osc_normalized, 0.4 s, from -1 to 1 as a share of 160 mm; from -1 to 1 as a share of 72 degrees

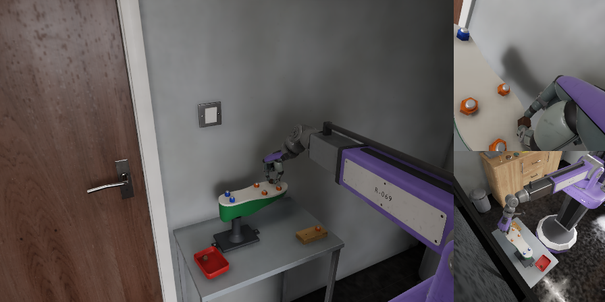R 746 -71 207, -1 -2 -100, 94 35 -2, 0, tips 16 36 121, 16 64 122, 7 32 70, -8 29 64, -17 31 56. Base. Camera -53 488 755, 83 -39 -41, -43 -90 -2

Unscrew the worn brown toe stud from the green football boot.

[0.005, -0.001, -0.002, -0.001, -0.002, 0.618, 1.00, 0.000, 0.000, 0.000, 0.000, 0.000, 0.000, 0.000, 0.000, 0.000, 0.000, 0.000, 0.000, 0.000, 0.000, 0.000, 0.000, 0.000, 0.000]
